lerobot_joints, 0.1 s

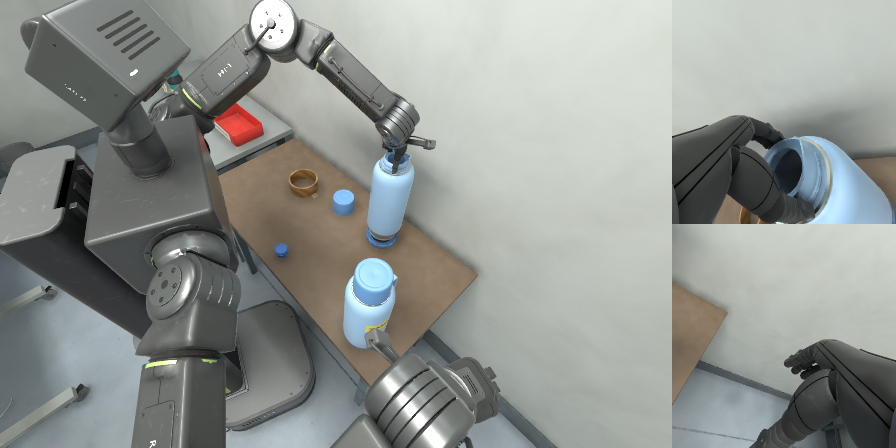R joints -63 71 91 126 87 -81 17, 358 -443 399, 0 0 -100, 100 0 0, 81, tips 13 -10 103, 18 89 104, 3 90 105, -11 90 102, -24 88 86. L joints 127 2 -136 83 102 -75 120, 576 67 345, 0 0 -100, -60 -80 0, 62, tips 13 -4 105, 20 -79 105, 6 -80 105, -8 -36 47, -18 -35 43. Torso joints 739. Base. Camera 186 -461 872, 24 58 -78, 93 -38 0
{"right_j1.pos": -63.4, "right_j2.pos": 70.6, "right_j3.pos": 90.7, "right_j4.pos": 126.1, "right_j5.pos": 87.4, "right_j6.pos": -80.6, "right_j7.pos": 17.0, "right_grip.pos": 100, "right_thumb_x.pos": 12.5, "right_thumb_y.pos": -10.4, "right_thumb_z.pos": 103.3, "right_index_x.pos": 17.8, "right_index_y.pos": 89.0, "right_index_z.pos": 104.3, "right_middle_x.pos": 3.3, "right_middle_y.pos": 89.6, "right_middle_z.pos": 105.3, "right_ring_x.pos": -10.5, "right_ring_y.pos": 89.9, "right_ring_z.pos": 102.2, "right_little_x.pos": -23.7, "right_little_y.pos": 87.8, "right_little_z.pos": 85.8, "left_j1.pos": 126.8, "left_j2.pos": 1.5, "left_j3.pos": -135.7, "left_j4.pos": 83.4, "left_j5.pos": 102.4, "left_j6.pos": -75.1, "left_j7.pos": 119.6, "left_grip.pos": 78, "left_thumb_x.pos": 13.4, "left_thumb_y.pos": -3.9, "left_thumb_z.pos": 104.6, "left_index_x.pos": 20.4, "left_index_y.pos": -78.5, "left_index_z.pos": 105.4, "left_middle_x.pos": 5.5, "left_middle_y.pos": -79.5, "left_middle_z.pos": 105.2, "left_ring_x.pos": -8.4, "left_ring_y.pos": -35.8, "left_ring_z.pos": 47.1, "left_little_x.pos": -18.3, "left_little_y.pos": -35.1, "left_little_z.pos": 42.8, "t1.pos": 739.4, "forward.pos": 0.0, "left.pos": 0.0, "turn_left.pos": 0.0}

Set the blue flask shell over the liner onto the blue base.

{"right_j1.pos": -63.4, "right_j2.pos": 70.5, "right_j3.pos": 90.7, "right_j4.pos": 126.2, "right_j5.pos": 87.4, "right_j6.pos": -80.6, "right_j7.pos": 17.0, "right_grip.pos": 100, "right_thumb_x.pos": 12.5, "right_thumb_y.pos": -10.3, "right_thumb_z.pos": 103.3, "right_index_x.pos": 17.8, "right_index_y.pos": 89.0, "right_index_z.pos": 104.3, "right_middle_x.pos": 3.3, "right_middle_y.pos": 89.6, "right_middle_z.pos": 105.3, "right_ring_x.pos": -10.6, "right_ring_y.pos": 89.9, "right_ring_z.pos": 102.2, "right_little_x.pos": -23.7, "right_little_y.pos": 87.8, "right_little_z.pos": 85.8, "left_j1.pos": 122.4, "left_j2.pos": -0.9, "left_j3.pos": -137.1, "left_j4.pos": 81.2, "left_j5.pos": 102.3, "left_j6.pos": -76.3, "left_j7.pos": 126.6, "left_grip.pos": 59, "left_thumb_x.pos": 15.9, "left_thumb_y.pos": -40.4, "left_thumb_z.pos": 97.1, "left_index_x.pos": 18.6, "left_index_y.pos": -57.9, "left_index_z.pos": 105.0, "left_middle_x.pos": 5.5, "left_middle_y.pos": -63.1, "left_middle_z.pos": 103.8, "left_ring_x.pos": -8.5, "left_ring_y.pos": -35.6, "left_ring_z.pos": 46.9, "left_little_x.pos": -18.0, "left_little_y.pos": -35.1, "left_little_z.pos": 42.7, "t1.pos": 739.5, "forward.pos": 0.0, "left.pos": 0.0, "turn_left.pos": 0.0}
